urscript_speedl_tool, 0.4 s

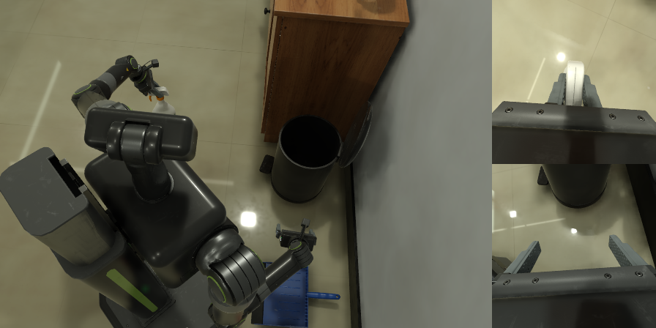R 236 1389 456, 7 76 64, 99 4 -15, 110. L -312 1352 1044, 45 89 11, 23 0 -97, 24. Camera 1649, 4 89 46, 100 -4 0

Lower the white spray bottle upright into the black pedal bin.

speedl(in_tool([0.000, 0.000, 0.000, 0.00, 0.00, 0.00]), a=5) # right
rq_move(0) # right
speedl(in_tool([0.093, 0.038, -0.018, -0.04, 0.00, 0.07]), a=5) # left
rq_move(255) # left
